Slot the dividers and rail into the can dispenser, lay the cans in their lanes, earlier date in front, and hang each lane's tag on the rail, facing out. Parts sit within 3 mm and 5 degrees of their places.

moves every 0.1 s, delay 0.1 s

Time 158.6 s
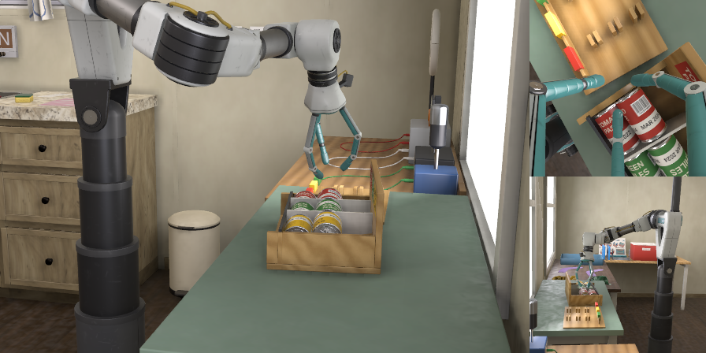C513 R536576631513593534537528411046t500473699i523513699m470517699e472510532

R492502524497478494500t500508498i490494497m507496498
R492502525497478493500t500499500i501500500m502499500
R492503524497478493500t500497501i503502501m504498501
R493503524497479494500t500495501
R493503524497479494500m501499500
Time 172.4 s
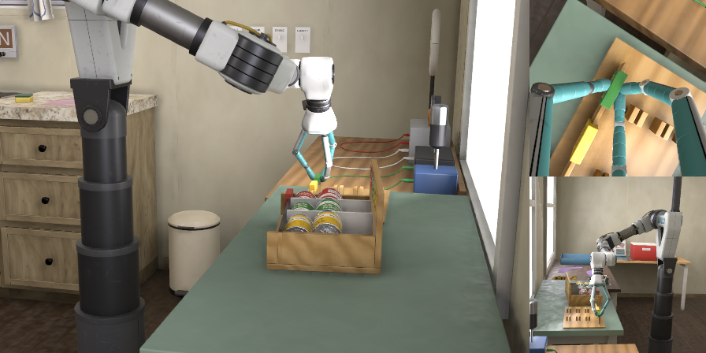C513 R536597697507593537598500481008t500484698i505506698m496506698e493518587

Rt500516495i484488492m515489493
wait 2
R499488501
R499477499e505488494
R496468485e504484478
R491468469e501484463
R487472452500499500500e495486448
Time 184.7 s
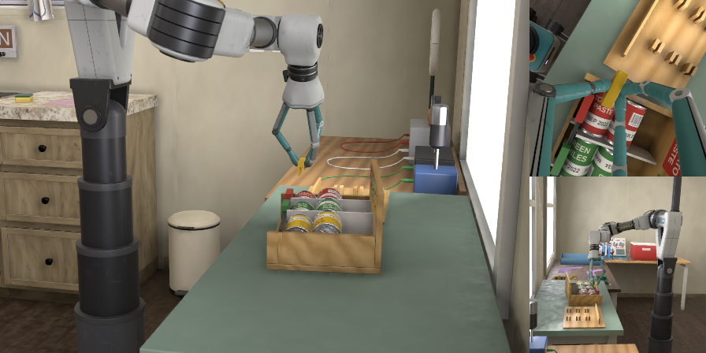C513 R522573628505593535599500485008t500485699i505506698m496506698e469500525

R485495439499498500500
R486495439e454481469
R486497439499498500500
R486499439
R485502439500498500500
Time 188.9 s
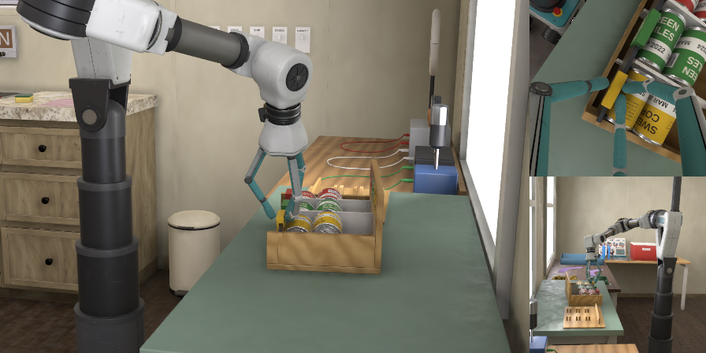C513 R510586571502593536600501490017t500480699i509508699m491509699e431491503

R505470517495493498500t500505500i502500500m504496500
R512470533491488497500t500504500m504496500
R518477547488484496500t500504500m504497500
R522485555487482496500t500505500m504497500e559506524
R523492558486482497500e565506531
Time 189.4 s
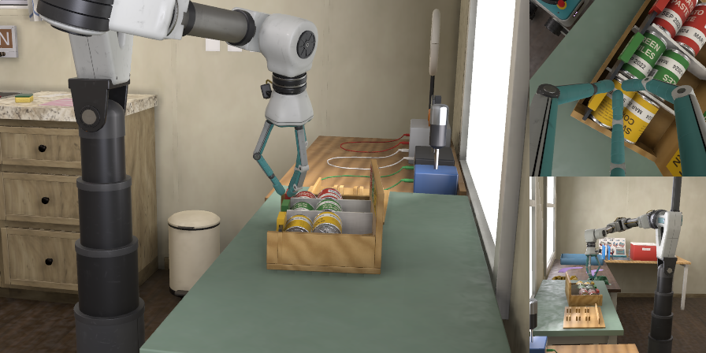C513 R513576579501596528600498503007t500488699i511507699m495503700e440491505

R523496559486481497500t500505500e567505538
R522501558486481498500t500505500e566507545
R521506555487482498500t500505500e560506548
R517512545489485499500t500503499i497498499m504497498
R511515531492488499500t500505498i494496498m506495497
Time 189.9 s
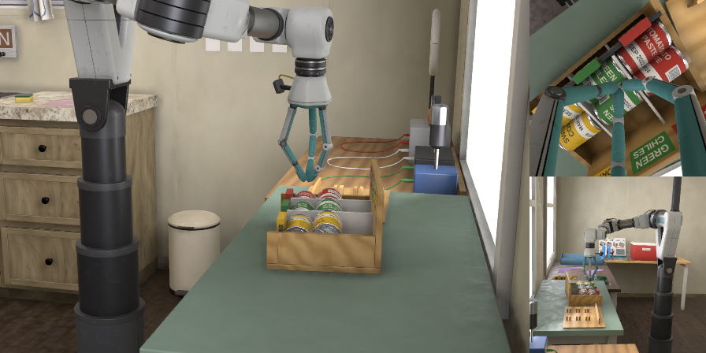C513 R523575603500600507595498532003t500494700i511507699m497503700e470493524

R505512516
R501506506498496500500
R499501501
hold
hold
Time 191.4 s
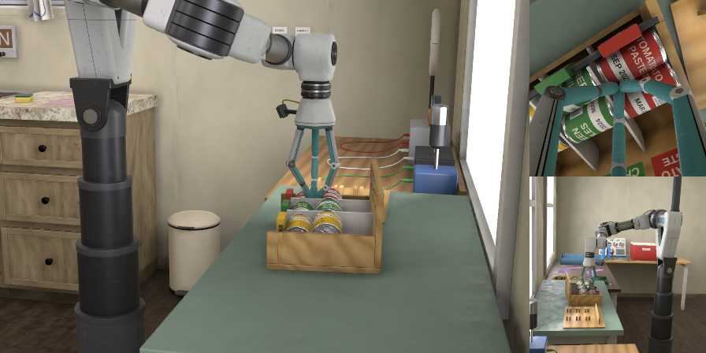C513 R526588609500600500591500542000t500494699i508504698m498503700e477500533

R499499498
hold
R499499503
R500498506
R500493507t500502499
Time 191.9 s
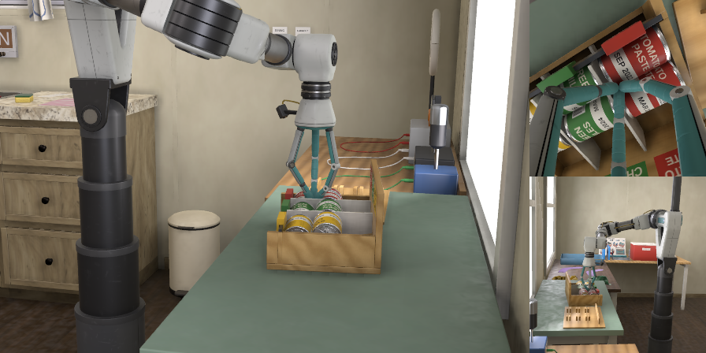C513 R526588608500600500591500542000t500494699i508504698m498504700e477499533

R499487505
R499480503
R499478501
R499483501
Rm504497498
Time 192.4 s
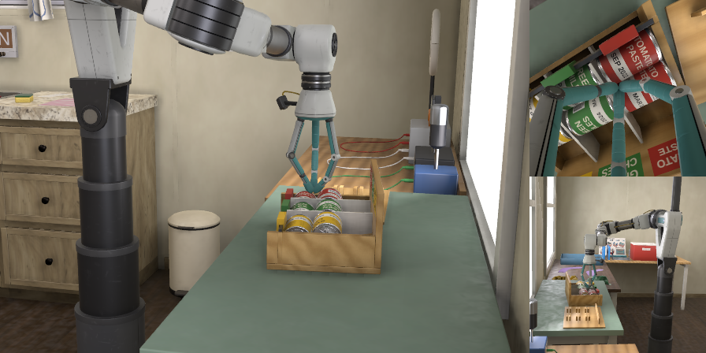C513 R526582609500600500591500542000t500494699i508504698m498503700e478497533

Rt500499500i500501501m499500500
Rt500502500i498499501
Rt500502500
R499497502t500495500i501501500m493503500
R496487503t500488500i506504500m489505500e500491497
R491474505t500484500i511507500m486508500
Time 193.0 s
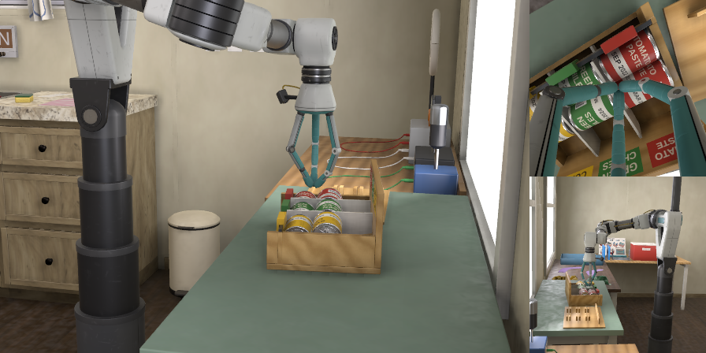C513 R526580610500600500591500542005t500491699i508504699m493505700e478496533

R485458507t500484500i514508500m485508500
R481449509t500484500i515509500m485508500
R481455509t500484500i516509500m485508500
R483469508t500483500i516509500m485508500
R489484506t500484500i515509500m485508500
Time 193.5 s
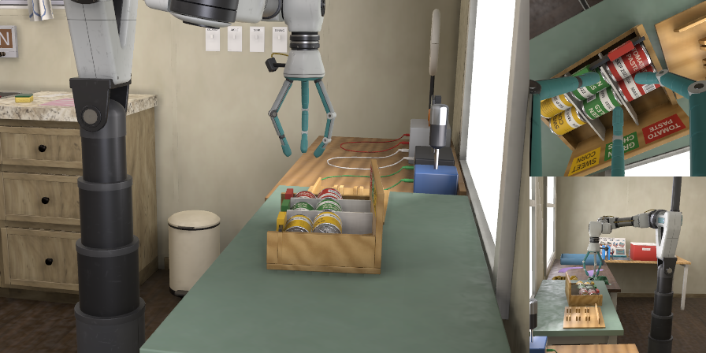C513 R520563612501600500591499542058t500464699i530517700m470518700e478488531

Rt500484500i515509500m485508500
Rt500488500i512507500m488507500
Ri507504500
hold
hold
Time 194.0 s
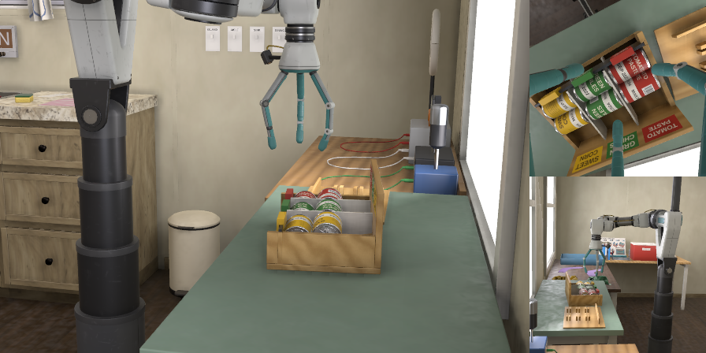C513 R518560613500600500591500542100t500444699i548528700m451528700e478487531

hold
hold
hold
hold
hold
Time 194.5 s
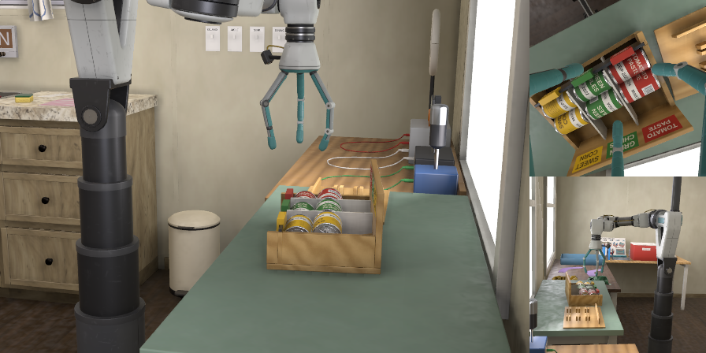C513 R518560613500600500591500542100t500444699i549528700m451528700e478487531

hold
hold
hold
hold
hold
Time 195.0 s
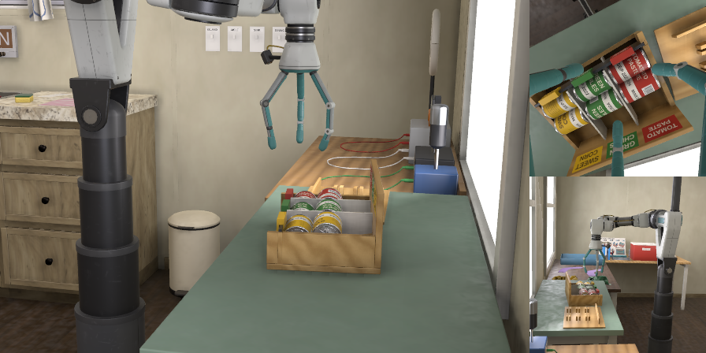C513 R518560613500600500591500542100t500444699i549528700m451528700e478487531

done
